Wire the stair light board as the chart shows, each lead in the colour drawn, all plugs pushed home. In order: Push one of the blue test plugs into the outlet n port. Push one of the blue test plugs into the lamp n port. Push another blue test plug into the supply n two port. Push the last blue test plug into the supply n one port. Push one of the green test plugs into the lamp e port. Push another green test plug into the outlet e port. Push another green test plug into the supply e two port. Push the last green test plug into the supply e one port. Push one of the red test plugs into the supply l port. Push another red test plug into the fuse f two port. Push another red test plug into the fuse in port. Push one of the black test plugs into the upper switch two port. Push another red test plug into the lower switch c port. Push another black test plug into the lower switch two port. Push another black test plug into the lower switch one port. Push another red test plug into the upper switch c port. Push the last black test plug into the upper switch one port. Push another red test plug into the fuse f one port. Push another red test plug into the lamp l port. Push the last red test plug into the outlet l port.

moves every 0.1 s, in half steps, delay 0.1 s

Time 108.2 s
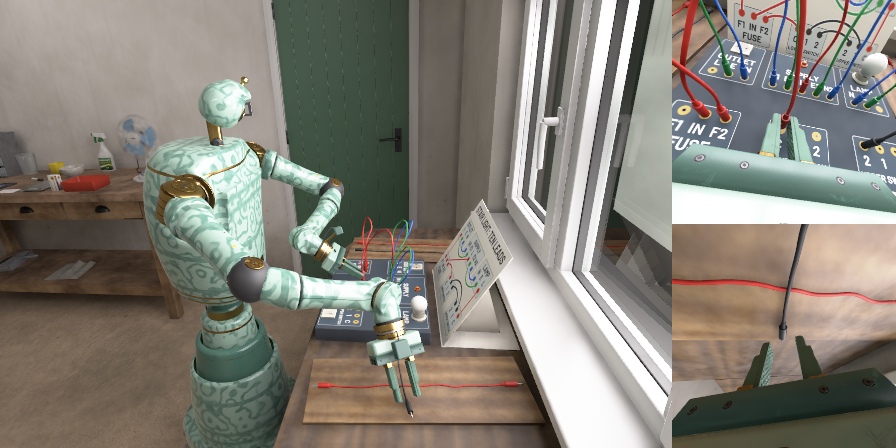C522 R526669419519583447594500534033e448598436 L508659539581557487485500401011e485608613

R500528500 L497510501
R500514500
R499506502
L498506499501500503500
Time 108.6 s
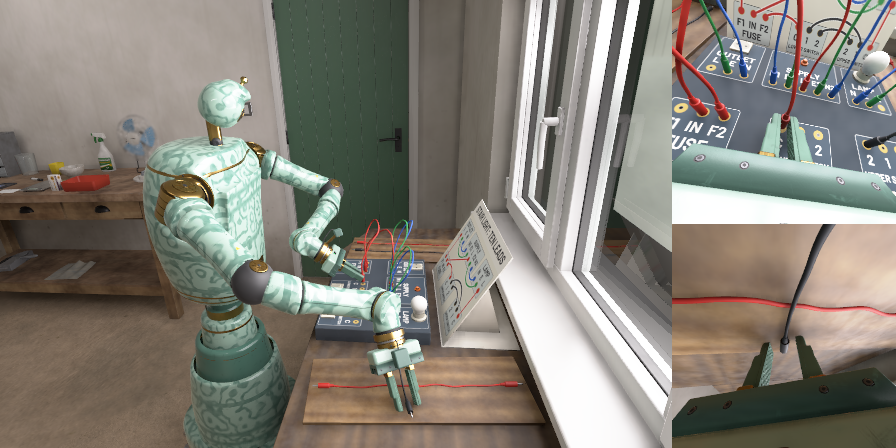C522 R526673419520582446594500535033e449601438 L508660539582556487484499401011e485608613

hold
hold
hold
hold
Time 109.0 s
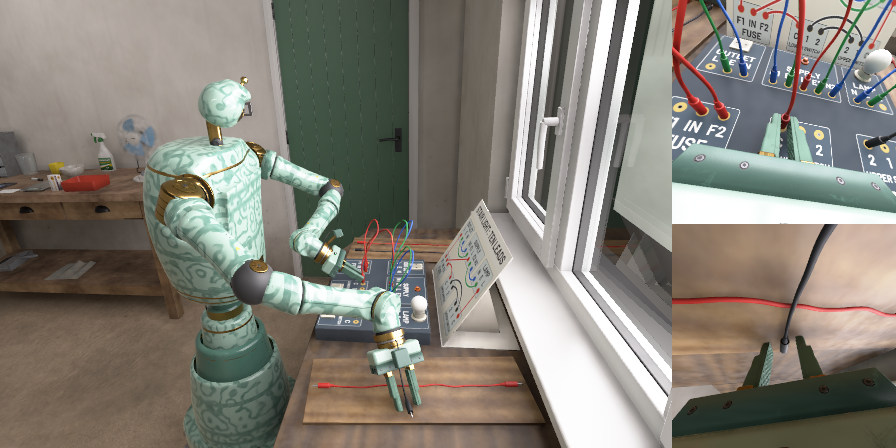C522 R526673419520582446594501535033e449601438 L508660539581557487485500401011e485609612

hold
hold
R502502501501500498488 L499512502
R504500502501500498467 L499522502
